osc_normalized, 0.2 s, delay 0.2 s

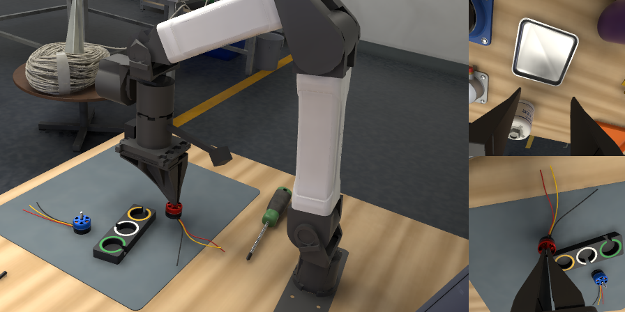R 314 -304 58, -1 2 -100, 6 100 2, 4. L 398 295 127, 2 -1 -100, 0 100 -1, 75. Camera -3 281 515, 31 -82 -49, -91 -40 10

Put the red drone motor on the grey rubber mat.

[-0.003, -0.019, -0.052, 0.005, -0.004, 0.033, 1.00, 0.000, 0.000, 0.000, 0.000, 0.000, 0.000, -1.00]
